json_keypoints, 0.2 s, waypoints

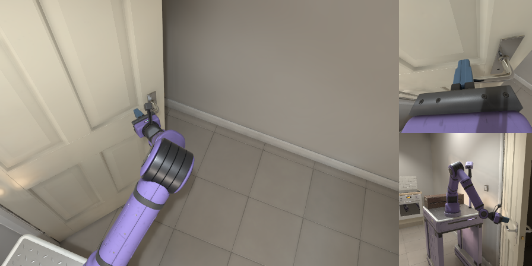R 893 99 1062, 54 80 -26, 83 -56 0, 0. Camera 301 -296 2140, 49 11 -87, 35 -93 8
{"arm": {"points": [828.2, 3.1, 1093.2, 885.1, 104.4, 1061.5, 901.6, 93.1, 1061.5]}}

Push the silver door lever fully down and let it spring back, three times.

{"arm": {"points": [826.5, 6.0, 1069.4, 883.5, 107.2, 1037.8, 900.1, 95.9, 1037.9]}}
